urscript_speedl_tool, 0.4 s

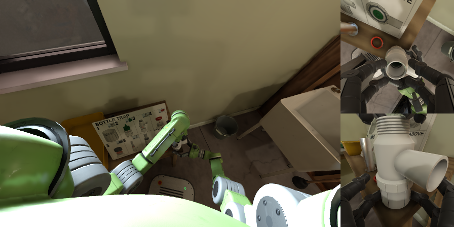R 48 841 263, -92 14 37, 38 0 93, 98, tips 19 -56 146, 18 58 146, -18 29 144, -18 -35 147. L 45 731 262, 1 100 1, 75 -1 66, 37, tips 21 26 146, 18 -26 146, -18 -24 145, -18 24 145. Base. Camera 1670, 0 85 53, 100 0 0

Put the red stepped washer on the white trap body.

speedl(in_tool([0.000, 0.000, 0.000, 0.00, 0.00, 0.00]), a=5) # right
rq_move(58) # right
set_thumb([0.000, 0.000, 0.000]) # right
set_index([0.000, 0.000, 0.000]) # right
set_middle([0.000, 0.000, 0.000]) # right
set_ring([0.000, 0.000, 0.000]) # right
speedl(in_tool([0.040, -0.075, -0.081, 0.02, 0.00, -0.41]), a=5) # left
rq_move(172) # left
set_thumb([-0.003, -0.003, 0.001]) # left
set_index([0.000, 0.003, 0.002]) # left
set_middle([0.000, 0.003, 0.002]) # left
set_ring([0.000, 0.000, 0.000]) # left
set_base([0.000, 0.000, 0.000])
